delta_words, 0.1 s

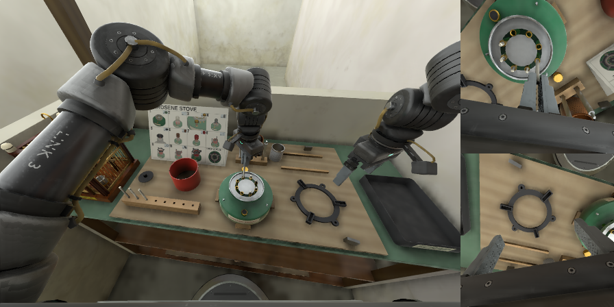R 359 358 270, 0 100 1, -94 1 -35, 110. L 56 431 385, 0 100 0, -49 0 87, 6. Base. Head 0 45. Camera 651, 0 71 71, 100 0 0

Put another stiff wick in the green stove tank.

R down 1 away 1 tipaway 0 L down 48 tipaway 0 close 6 B500500500
